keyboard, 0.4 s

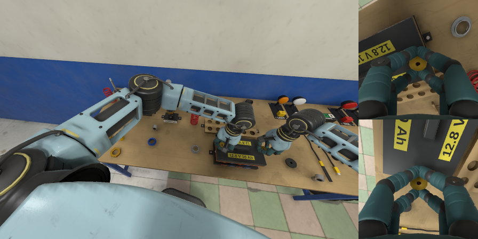R 387 525 209, 0 100 0, -11 0 99, 0, tips 19 -2 130, 19 5 130, -19 4 130, -19 -2 130. L 200 524 229, 0 100 0, -86 0 50, 0, tips 19 4 131, 19 -7 131, -19 -5 130, -19 6 129. Base. Camera 1445, 0 81 58, 100 0 0

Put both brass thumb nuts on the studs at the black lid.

R> a1 w1 L> a2 w1
